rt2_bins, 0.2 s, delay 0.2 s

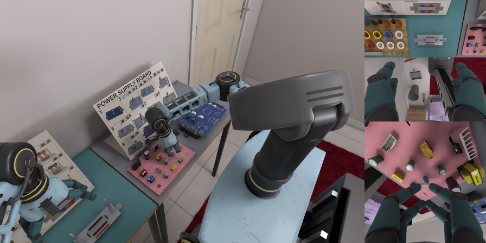R 407 -153 72, -19 -24 -95, 78 -63 0, 14, tips 18 -15 131, 19 15 131, -19 6 129, -19 -6 129. L 383 282 319, 0 0 -100, 0 -100 0, 112, tips 19 66 131, 19 -66 131, -19 -66 131, -19 66 131. Base. Camera 70 247 814, 41 -55 -73, -79 -61 2

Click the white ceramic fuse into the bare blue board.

0 126 96 130 128 129 86 255 128 128 128 128 128 128 128 128 128 128 128 128 128 128 128 128 128 128 0 128 128 128 128 128 128 128 128 128 128 128 128 128 128 128
